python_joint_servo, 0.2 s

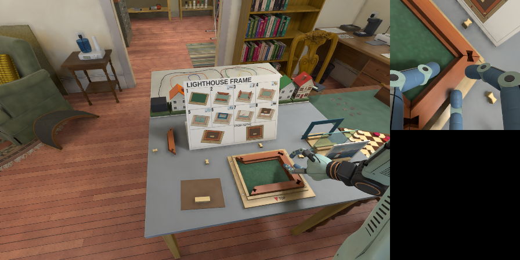R joints 55 28 126 -90 -50 116, 370 -266 62, 69 22 -69, 34 -94 3, 40, tips 0 -32 147, 21 12 145, -23 16 145. Torso joints 260. Base. Camera 53 196 659, 69 -11 -72, -17 -99 0
arm.servo_j([0.955, 0.489, 2.205, -1.579, -0.876, 2.027])
arm.gripper.move(0.040)
arm.move_thumb(0.000, -0.032, 0.147)
arm.move_index(0.021, 0.012, 0.145)
arm.move_middle(-0.023, 0.016, 0.145)
torso.move(0.260)
base.move(0.000, 0.000, 0.000)

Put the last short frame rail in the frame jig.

arm.servo_j([0.869, 0.384, 2.298, -1.498, -0.814, 2.011])
arm.gripper.move(0.041)
arm.move_thumb(0.000, -0.029, 0.146)
arm.move_index(0.025, 0.014, 0.147)
arm.move_middle(-0.025, 0.015, 0.146)
